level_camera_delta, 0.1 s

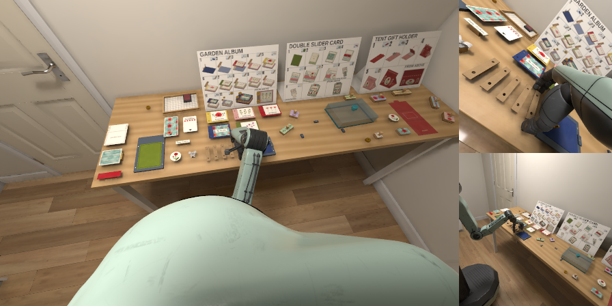R 40 698 471, 0 100 2, -24 -2 97, 85, tips 19 4 149, 31 108 150, 8 108 150, -14 48 79. Base. Head -19 58. Camera 720, 0 84 54, 100 0 0

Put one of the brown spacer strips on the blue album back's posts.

R500500500500500500486t500510500i500495500m500495500r500500500
